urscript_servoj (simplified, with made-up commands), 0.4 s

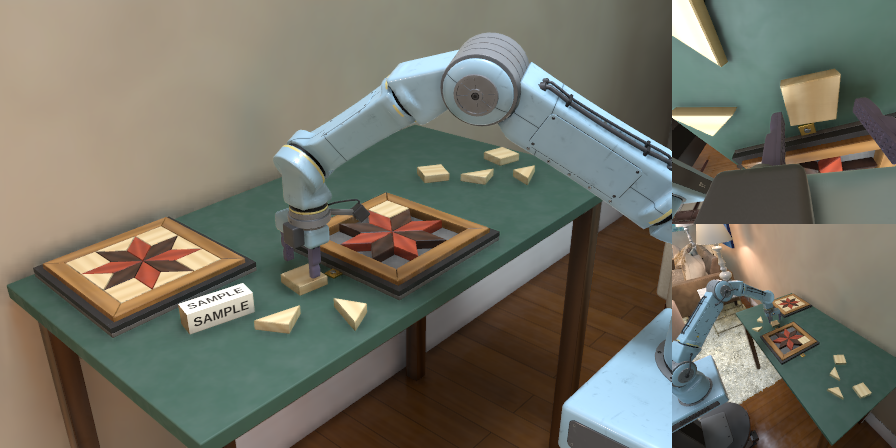R joints -29 52 -12 75 -6 64 -84, 638 235 44, 0 0 -100, 99 -14 0, 69. Torso joints 462. Base. Camera -181 957 659, 65 -62 -44, -70 -71 -4
servoj([-0.4988, 0.9045, -0.2045, 1.3097, -0.1062, 1.1111, -1.4702])
rq_move(11)
set_torso([0.462])
set_base([0.000, 0.000, 0.0000])

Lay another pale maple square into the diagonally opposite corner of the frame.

servoj([-0.4933, 0.9251, -0.1969, 1.3211, -0.0930, 1.0710, -1.4613])
